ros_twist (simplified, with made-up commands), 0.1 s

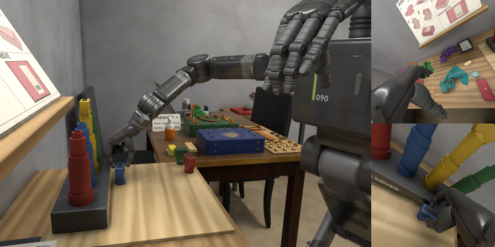R 507 -466 84, 0 0 -100, 89 -45 0, 31, tips 15 23 124, 23 69 126, 7 70 125, -10 40 66, -21 39 59. L 468 159 406, 0 0 -100, -100 0 0, 96, tips 15 12 123, 21 -106 124, 4 -106 125, -13 -107 122, -28 -104 102. Base. Camera 821 406 434, -54 -81 -22, -84 55 2

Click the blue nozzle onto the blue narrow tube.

right_twist: {linear: {x: 0.001, y: -0.001, z: -0.014}, angular: {x: 0.00, y: 0.00, z: 0.00}}
right_gripper: {position: 0.023}
right_thumb: {thumb_x: 0.000, thumb_y: 0.000, thumb_z: 0.000}
right_index: {index_x: 0.000, index_y: -0.012, index_z: 0.000}
right_middle: {middle_x: 0.000, middle_y: -0.012, middle_z: 0.000}
right_ring: {ring_x: 0.000, ring_y: 0.000, ring_z: 0.000}
right_little: {little_x: 0.000, little_y: 0.000, little_z: 0.000}
left_twist: {linear: {x: 0.000, y: 0.000, z: 0.000}, angular: {x: 0.00, y: 0.00, z: 0.00}}
left_gripper: {position: 0.096}
left_thumb: {thumb_x: 0.000, thumb_y: 0.000, thumb_z: 0.000}
left_index: {index_x: 0.000, index_y: 0.000, index_z: 0.000}
left_middle: {middle_x: 0.000, middle_y: 0.000, middle_z: 0.000}
left_ring: {ring_x: 0.000, ring_y: 0.000, ring_z: 0.000}
left_little: {little_x: 0.000, little_y: 0.000, little_z: 0.000}
cmd_vel: {linear: {x: 0.000, y: 0.000}, angular: {z: 0.00}}
